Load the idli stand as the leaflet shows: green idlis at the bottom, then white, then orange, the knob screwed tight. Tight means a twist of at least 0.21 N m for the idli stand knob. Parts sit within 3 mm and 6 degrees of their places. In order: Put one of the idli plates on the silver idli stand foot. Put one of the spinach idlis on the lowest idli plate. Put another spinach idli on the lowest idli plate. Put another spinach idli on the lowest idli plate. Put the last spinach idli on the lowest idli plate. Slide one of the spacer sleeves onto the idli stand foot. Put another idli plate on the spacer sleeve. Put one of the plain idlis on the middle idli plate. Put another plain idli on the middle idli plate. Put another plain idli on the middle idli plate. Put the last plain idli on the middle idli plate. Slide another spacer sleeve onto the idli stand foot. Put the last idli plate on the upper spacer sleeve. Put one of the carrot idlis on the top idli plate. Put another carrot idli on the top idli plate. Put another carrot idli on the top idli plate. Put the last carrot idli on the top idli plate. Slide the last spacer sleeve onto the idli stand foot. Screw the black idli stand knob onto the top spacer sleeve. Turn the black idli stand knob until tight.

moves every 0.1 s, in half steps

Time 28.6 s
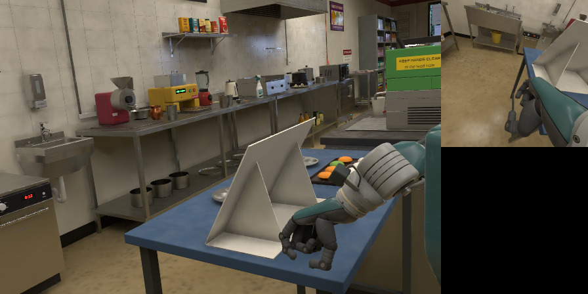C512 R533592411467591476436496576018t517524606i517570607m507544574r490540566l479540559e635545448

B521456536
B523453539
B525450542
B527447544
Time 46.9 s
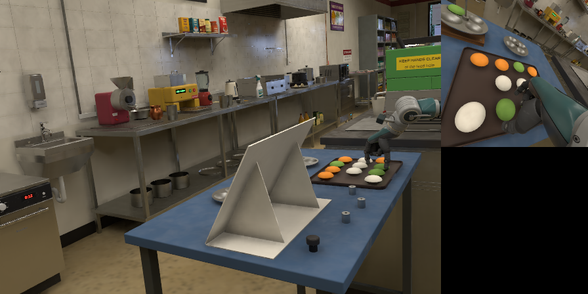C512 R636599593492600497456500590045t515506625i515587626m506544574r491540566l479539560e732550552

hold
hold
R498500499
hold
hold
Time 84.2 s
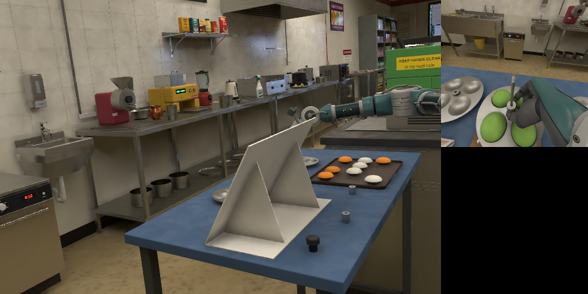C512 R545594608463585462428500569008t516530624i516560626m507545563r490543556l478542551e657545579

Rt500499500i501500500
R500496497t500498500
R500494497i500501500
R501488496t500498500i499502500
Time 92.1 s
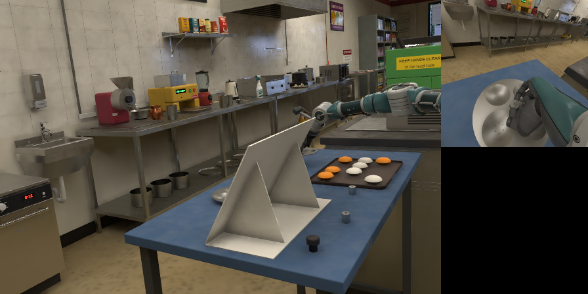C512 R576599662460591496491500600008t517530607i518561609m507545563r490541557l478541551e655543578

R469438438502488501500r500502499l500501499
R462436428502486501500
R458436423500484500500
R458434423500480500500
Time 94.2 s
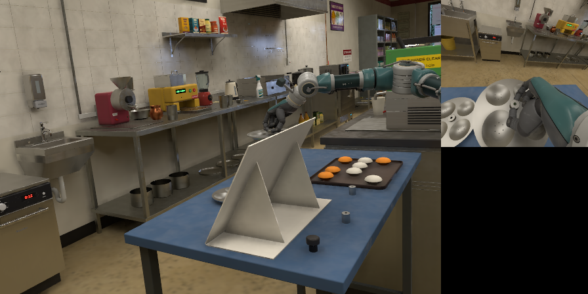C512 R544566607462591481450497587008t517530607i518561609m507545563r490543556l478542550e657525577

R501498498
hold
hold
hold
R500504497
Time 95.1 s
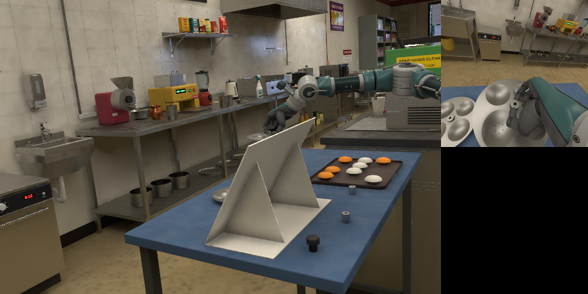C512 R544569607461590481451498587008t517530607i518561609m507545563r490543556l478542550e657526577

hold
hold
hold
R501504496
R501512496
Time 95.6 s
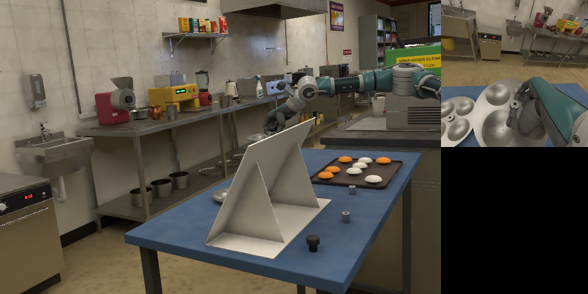C512 R544570607462590481450498587008t517530607i518561609m507545563r490543556l478542550e657526577

R502514497
R502512497
hold
hold
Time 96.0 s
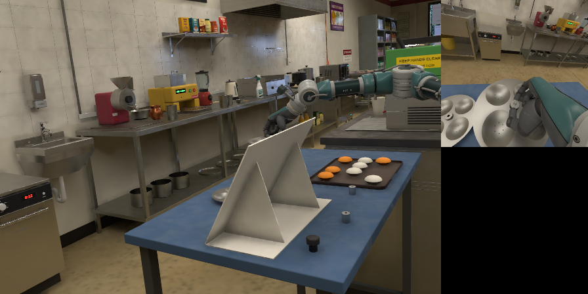C512 R544573607462590481450498587008t517530607i518561609m507545563r490543556l478542550e657528577

hold
R500514497
R500532497
R502544497
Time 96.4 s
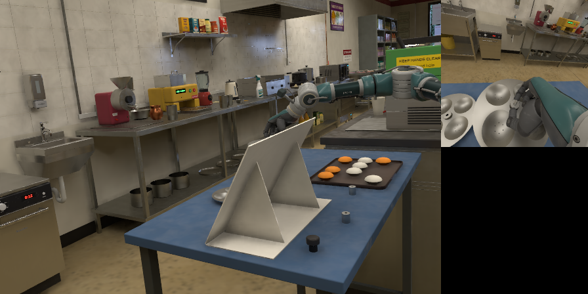C512 R544576607462590481450498587008t517530607i518561609m507545563r490543556l478542550e657529578

R502546497
R501548496
R501544496
R501536496
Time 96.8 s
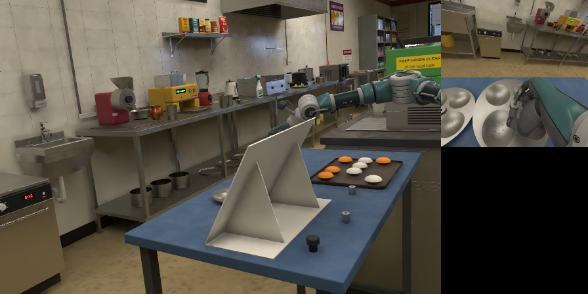C512 R544587607462590481450498587008t517530607i518561609m507545563r490543556l478542550e656533578

R502528497
R501520498
R500514497
R501506496
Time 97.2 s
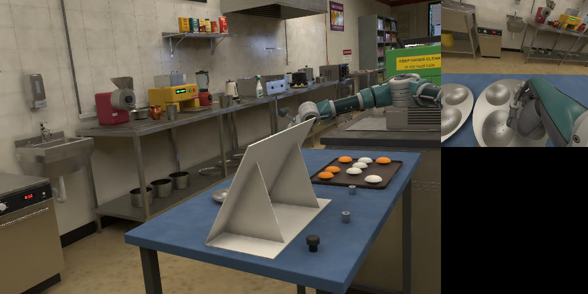C512 R544592607461590480450498587008t517530607i518561609m507545563r490543556l478542550e656535578

Rt499509495
hold
hold
Rt500504498i501494498
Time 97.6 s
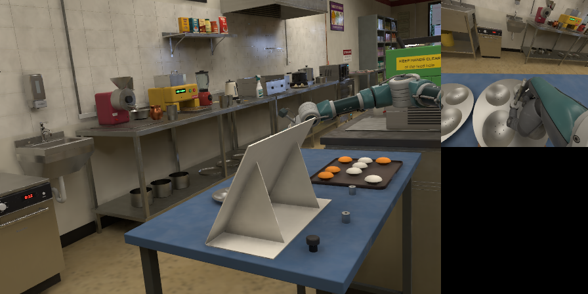C512 R544592607461590481450498587008t517531607i518561609m507545563r490543556l478542550e656535578

R500498497t501500500i500499500
R500496497t500499500i500501500
R500492497t500498500i500502500
R501474496t500497500i500502500
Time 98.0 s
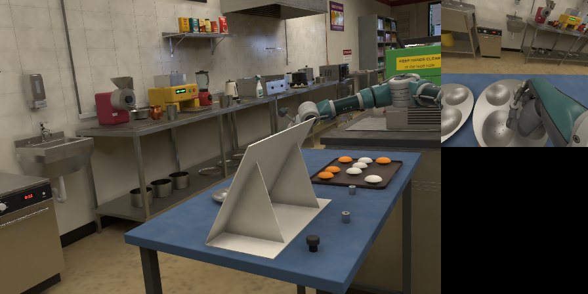C512 R544591607462590480450498587011t517529607i518563609m507545563r490543556l478542550e656535578

R505458496t500497500i500503500
R516462499t499495500i499507499m500499504r500498504l500499503
R526476499t499497500i499505499m500498507r500499503
R520488500t500498499m500499508r500498507l501498506
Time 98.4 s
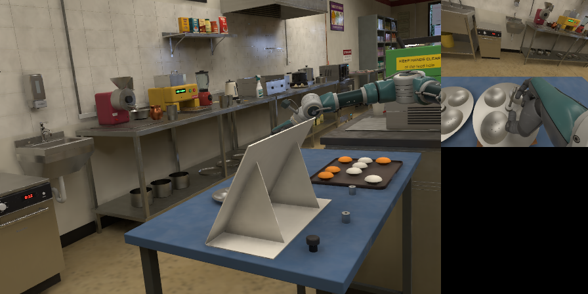C512 R547585607461590481451497587017t516524607i517569608m507543568r490542559l478541553e660533579

R508496499m500500506r500500504l501499503
Rm500501504r500500504l501498503
Rr500500502l501499503
Rm500500502r500500502
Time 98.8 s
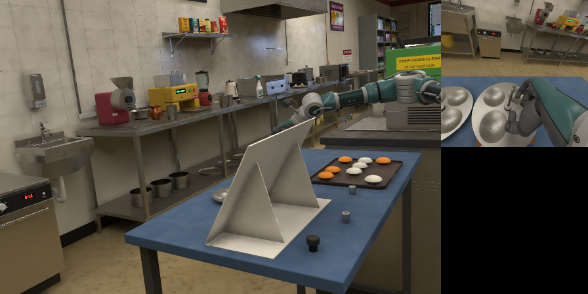C512 R547585607462590481450498587018t517524606i517569608m507544573r490541564l479539558e660533579

hold
Rt500500501i500501501r500500501
Rt501495509i499508510
Rt502482516i498522516r500499501
Rt499471515i499529513
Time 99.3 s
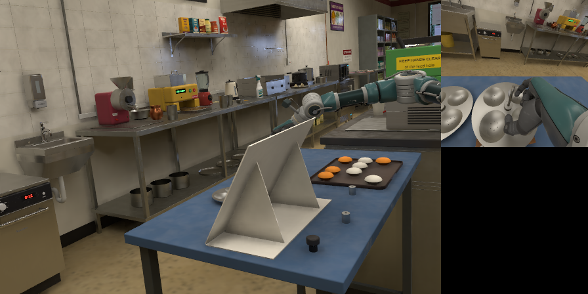C512 R547585607462590481450498587038t518512620i515587623m507543574r490541566l479539559e660533579

Rt498471507i500522505l500500501
Rt499483501
Rt498493499i500505499
Rt499498499
hold
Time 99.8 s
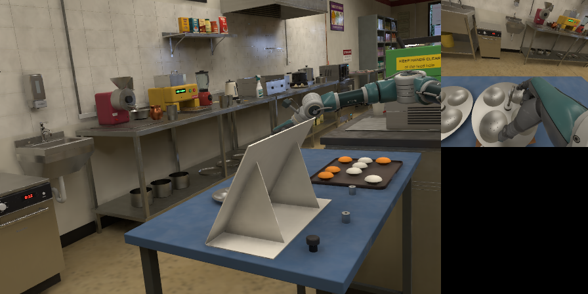C512 R547585607462590481450498587071t515489623i515605624m507543574r490540566l479539560e660533579

hold
R518500499t500509501i500495501
R540502503501500498500t500515501i500489501e533496503
R567504508501502496500t500516501i500488501
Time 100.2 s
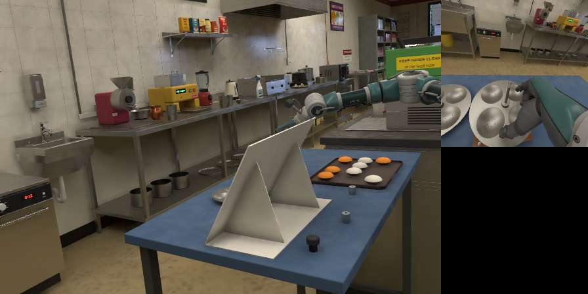C512 R551585608462591481450498587059t516497624i515598626m507543574r490540566l479539560e664532579

R581506509503502492500t499507500i500492499
R593510511506502489500t500505501i500501500
R596510513506502489500t500510500i500494500m500500498r500500499l500501499
R597510512505502486500t500501500i500499500m499500500r500499500l500501500
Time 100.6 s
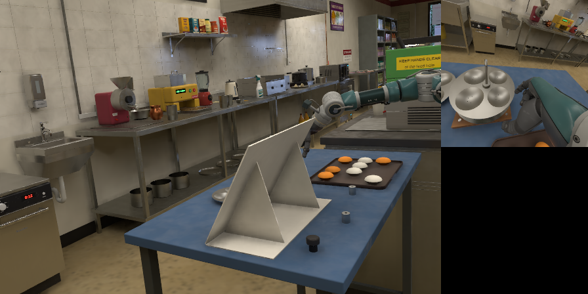C512 R568587611467593484452498588047t515506625i515592626m507543574r490540566l479539560e680534579

R597510512507502485500t500505500i500494500m500500499r500500499l500500499
R597508512507502485500t500496500i500500499m500500501r500500501l500500501
R599510513505504484500i500499500
R599510513507504485500i500501500
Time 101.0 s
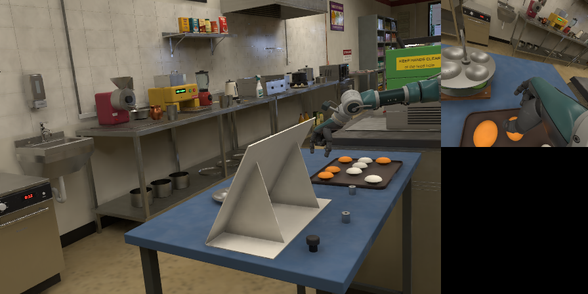C512 R593590615478597490454499589043t515508625i515587625m506543574r490540566l479539560e696537575

R597510512507502485500
R597510512507502485500
R597510512505502486500
R594514512504502488500
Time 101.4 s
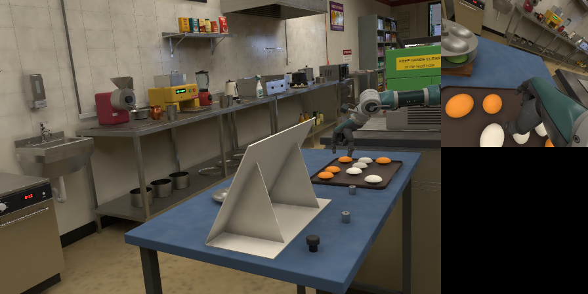C512 R615592618488599495456499590044t515506624i515587626m506543574r490540566l479539560e710541569

R587520511503502492500
R562528508
R538530504501500498500
R517520501
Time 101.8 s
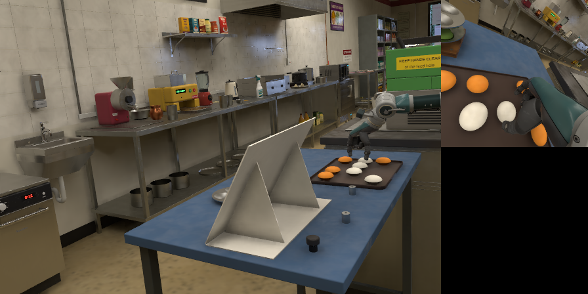C512 R629598620491600497456499590044t515506624i515587626m506543574r490540566l479539560e719545564

hold
hold
hold
R500518497
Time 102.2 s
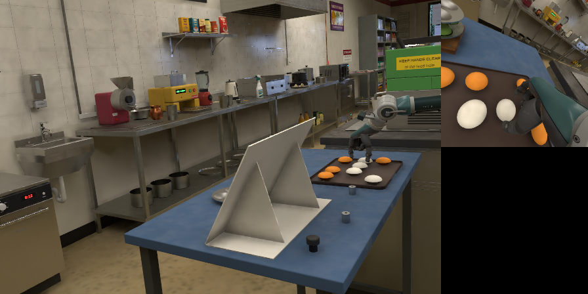C512 R630599621492600497456499590044t515506624i515587626m506543574r490540566l479539560e720545563

R500536497
R501538498
R500528497
R501516496
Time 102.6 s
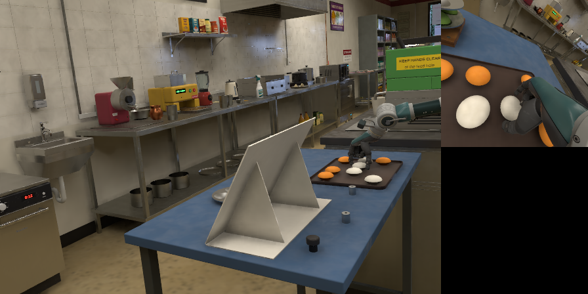C512 R629607621492600497456499590044t515506624i515587626m506543574r490540566l479539560e719545564

hold
hold
hold
Rt500502500i500498500
Rt500508500i500492500
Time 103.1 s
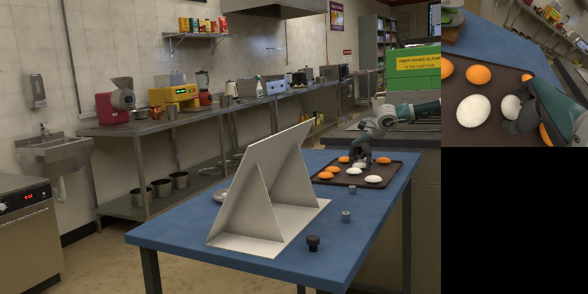C512 R630607620492600497456499590043t515507624i515586626m506543574r490540566l479539560e719545564

Rt500511500i500489500
Rt500511500i500489500
Rt500499500i500499500l500500499
Rt500501500i500497500m500500498r500500498l500500498
R500496497m500500497r500500497l501500497
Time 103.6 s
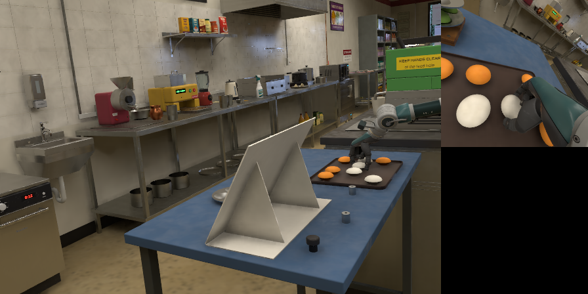C512 R630607620492600497456499590034t515512625i515579626m506543574r490540566l478539559e719545564

R500486497t500505499i500495499m500500497r500500497
R500472497t500506499m500500497r500500497l500500498
R501462498m500500497l500501498e501506496
R501460498r500501498e502508497
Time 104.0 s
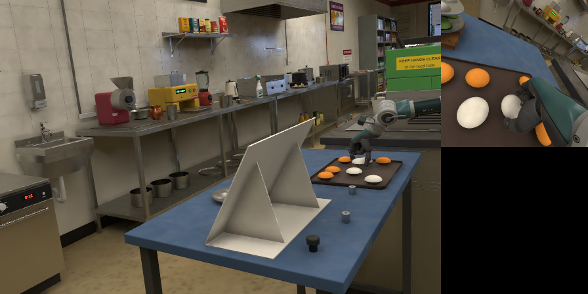C512 R630602621492600497456499590033t515514624i515578625m506543570r490540562l479540556e720545564

R500474497i501495500
hold
hold
hold
hold
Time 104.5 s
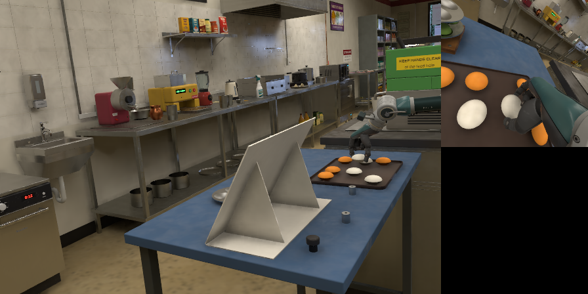C512 R630599621492600497456499590032t515514624i515578625m506543569r490541561l479540555e720546563

R504498488
R500496477
R472488461
R441480449
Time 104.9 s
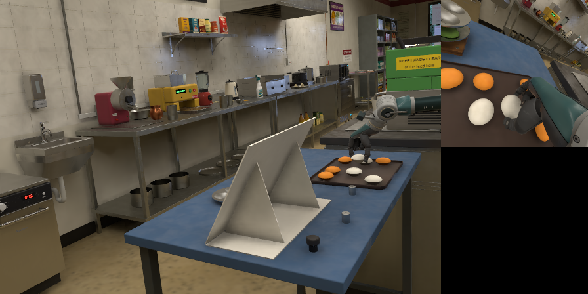C512 R626598615491600497456499590032t515514624i515578625m506543569r490541561l479540555e720546563

R420474443
R414474441498498499500
R412474440498492499500
R411472442500488500500e432468529
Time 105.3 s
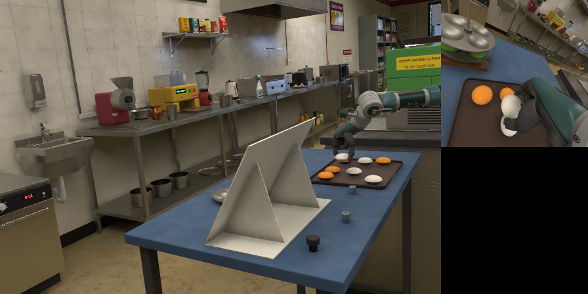C512 R607593603492600496453500588032t515514624i515578625m506543569r490541561l479540555e707541571

R411472445500486500500
R409470451500484500500
R406474455500482500500
R404474461500482500500
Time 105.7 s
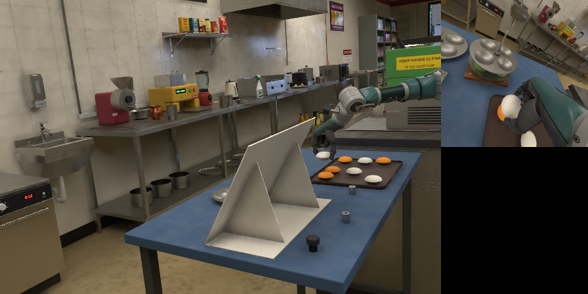C512 R586587593493600495442500582032t515514624i515578625m506543569r490541561l479540555e690533577

R402472470500482503500
R401472482500482503500
R400474496500484500500e406474501
R398476508500484500500e405474495
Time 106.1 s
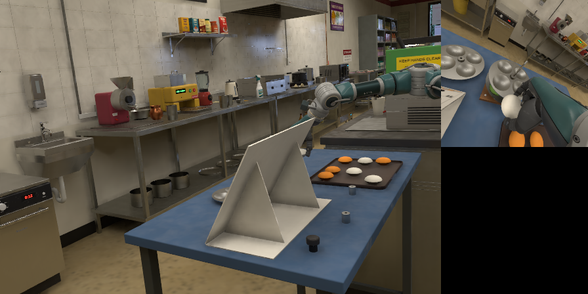C512 R564582591494600494432501574032t515514624i515578625m506543569r490541561l479540555e670528578

R402484516502488501500
R413496519502492501500
R442516513
R472532506500498503500
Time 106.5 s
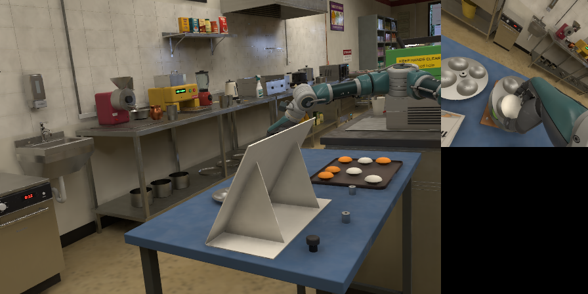C512 R548583594495600493428501570032t515514624i515578625m506543569r490541561l479540555e653526576

R493532502t501504500
R501524498
R502512497
hold
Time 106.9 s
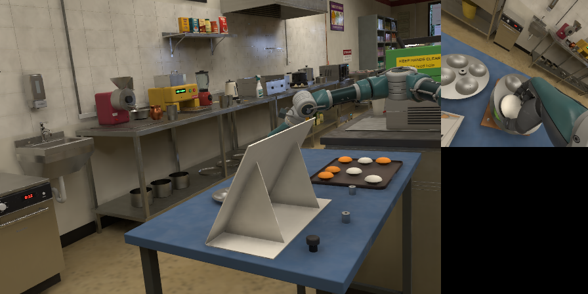C512 R548588594494600493428500570033t515513624i515578625m506543569r490541561l479540555e652529577

R500500497
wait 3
Rt500503500i500498500
Rt500501500i500499500
R501498498t500499500i500501500
Rt500498500i500502500
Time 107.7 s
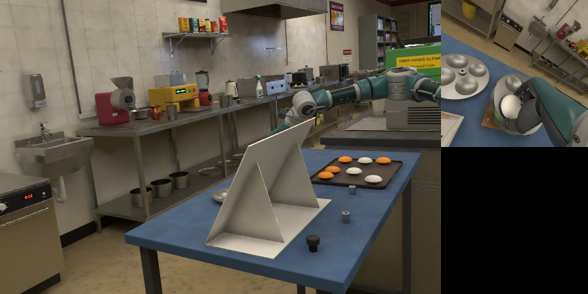C512 R547588594494600494428500570034t515512624i515579626m506543569r490541561l479540555e652529577

Rt500497500i500502500
Rt500497500i500503500
Rt500494500i500507500m500500502r500500502l500500501
Rt500496500m500500504l500500502
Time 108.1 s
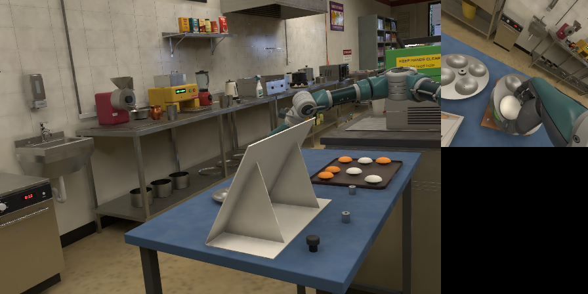C512 R547588595493600494428500570042t515507624i515585626m506543570r490541562l479540556e652529577

Rm500500504r500500502
Rm500500503r500500502l500500502
Rr500500502
R500496497m500500501l500499501
R501484496r500499502
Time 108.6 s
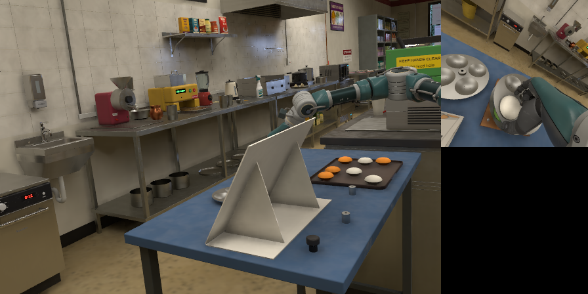C512 R547588595494600493428500570045t515506624i515587626m506543573r490541565l478540558e652529577

R501464496l500499501
R520458490
R552470485
R580490488
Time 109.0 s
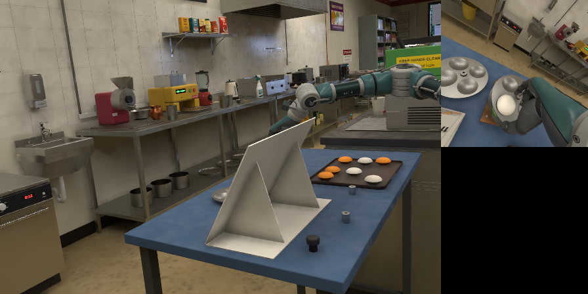C512 R552581593493600494428499570045t515506624i515587626m506543574r490540566l478539559e658527577

R598514500499502502500
R604528512498504503500
R607532519494506505500
R605532520491510508500
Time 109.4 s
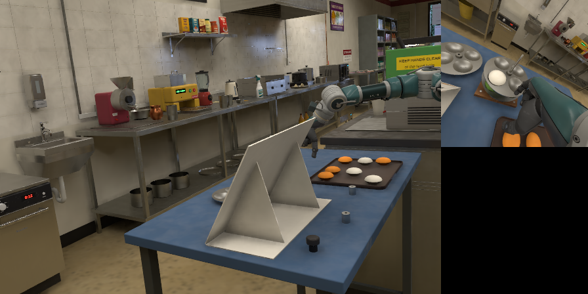C512 R574585595490599492430499572045t515506624i515587626m506543574r490540566l478539559e680532578

R604532522490512510500
R604532522489512511500
R607532522489510511500
R607530519490510510500
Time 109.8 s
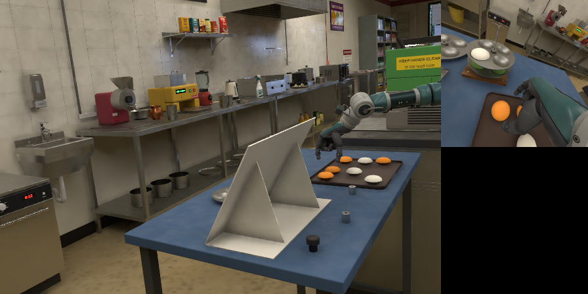C512 R597593601481597486437499578045t515506624i515587626m506543574r490540566l478539559e704540572

R603528516491510508500
R590526511495508506500
R570520508498504503500
R543514503e532514474
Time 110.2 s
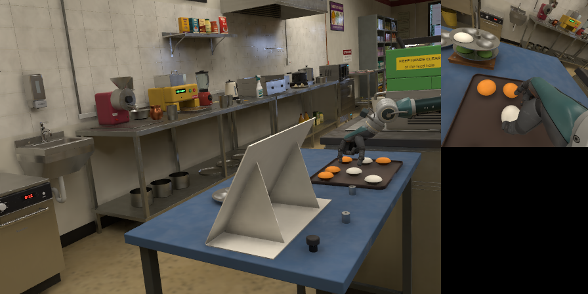C512 R616598604475595483442499581045t515506624i515587626m506543574r490540566l478539559e721545563

R517506501e514512488
hold
hold
hold
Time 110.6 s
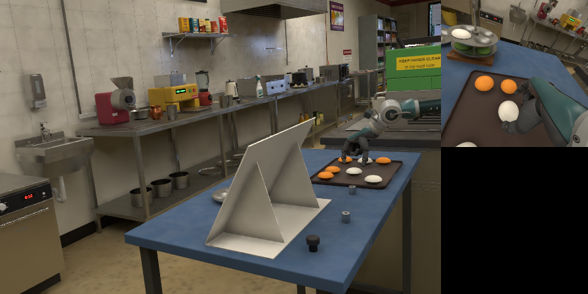C512 R619599604475595483441500581045t515506624i515587626m506543574r490540566l478539559e722546561

R502516497
R502534497
R501538498
R500530497
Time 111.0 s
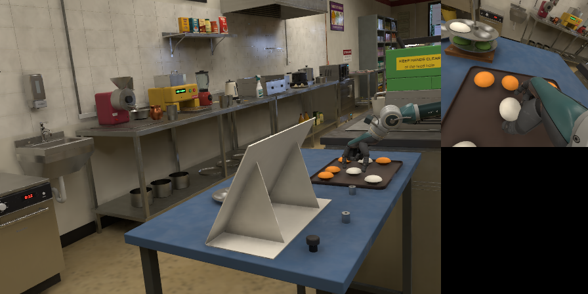C512 R619604604475595482441500581045t515506624i515587626m506543574r490540566l478539559e722546562

R500518497
hold
hold
hold
Rt500505500i500495500
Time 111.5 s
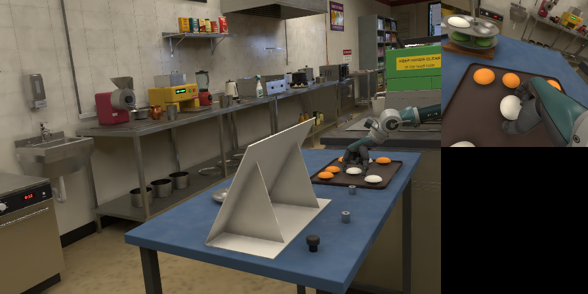C512 R619607604475595482441500581044t515506624i515587626m506543574r490540566l478539559e721546562

Rt500511500i500490500
Rt500512500i500489500
Rt500511500i500490500
Rt500501500i500497500r500501499
